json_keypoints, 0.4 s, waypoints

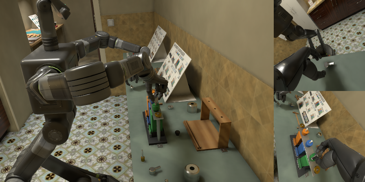R 437 -119 1023, 0 0 -100, 75 67 0, 15, tips 14 32 123, 24 61 125, 5 62 125, -10 43 56, -22 42 51. L 361 408 878, 0 0 -100, 91 42 0, 46, tips 15 -17 124, 24 -77 126, 6 -77 125, -10 -40 66, -21 -39 60. Base. Camera 315 -964 1470, 5 90 -43, 99 -8 -7
{"right": {"points": [436.4, -119.4, 1142.7, 423.6, -130.7, 1022.6, 449.6, -107.5, 1022.7], "thumb": [13.9, 31.7, 123.4], "index": [24.0, 60.9, 124.6], "middle": [5.5, 62.2, 124.9], "ring": [-10.5, 42.6, 55.8], "little": [-22.1, 41.8, 51.0]}, "left": {"points": [361.0, 408.2, 997.6, 391.2, 422.1, 877.7, 331.5, 394.4, 877.5], "thumb": [15.2, -16.6, 124.4], "index": [23.5, -77.3, 125.7], "middle": [6.5, -77.4, 125.4], "ring": [-10.1, -40.1, 65.8], "little": [-21.2, -39.3, 59.7]}, "base": [0.0, 0.0, 0.000]}

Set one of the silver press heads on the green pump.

{"right": {"points": [435.3, -119.3, 1134.1, 427.5, -126.0, 1014.1, 442.8, -112.2, 1014.1], "thumb": [17.0, 56.0, 114.3], "index": [21.6, 48.4, 119.9], "middle": [5.3, 48.4, 118.9], "ring": [-10.7, 42.8, 55.4], "little": [-21.6, 41.4, 51.0]}, "left": {"points": [360.6, 408.2, 997.8, 391.1, 422.2, 877.9, 330.8, 394.2, 877.7], "thumb": [15.3, -15.8, 124.6], "middle": [6.5, -77.2, 125.4], "ring": [-10.2, -40.5, 65.8], "little": [-21.6, -39.4, 59.1]}}
